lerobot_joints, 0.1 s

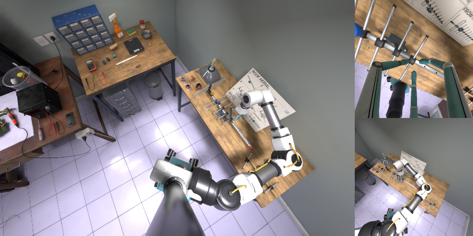R joints 77 50 -69 90 -101 102 -15, 550 -256 117, -4 -4 -100, -62 -78 6, 35, tips 0 -24 199, 21 12 199, -21 12 199. Torso joints 336. Base. Camera 71 13 1035, 33 14 -93, 36 -93 -1
{"j1.pos": 76.9, "j2.pos": 50.2, "j3.pos": -68.7, "j4.pos": 89.8, "j5.pos": -101.2, "j6.pos": 102.1, "j7.pos": -14.6, "grip.pos": 20, "thumb_x.pos": 0.0, "thumb_y.pos": -23.8, "thumb_z.pos": 199.2, "index_x.pos": 20.5, "index_y.pos": 12.3, "index_z.pos": 199.5, "middle_x.pos": -20.6, "middle_y.pos": 12.2, "middle_z.pos": 199.3, "t1.pos": 336.1, "forward.pos": 0.0, "left.pos": 0.0, "turn_left.pos": 0.0}

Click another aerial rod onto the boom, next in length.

{"j1.pos": 75.3, "j2.pos": 57.7, "j3.pos": -67.6, "j4.pos": 96.2, "j5.pos": -99.0, "j6.pos": 101.5, "j7.pos": -15.9, "grip.pos": 20, "thumb_x.pos": 0.0, "thumb_y.pos": -24.1, "thumb_z.pos": 199.5, "index_x.pos": 20.1, "index_y.pos": 12.0, "index_z.pos": 199.3, "middle_x.pos": -21.1, "middle_y.pos": 12.3, "middle_z.pos": 199.4, "t1.pos": 336.1, "forward.pos": -0.2, "left.pos": 0.0, "turn_left.pos": 0.0}
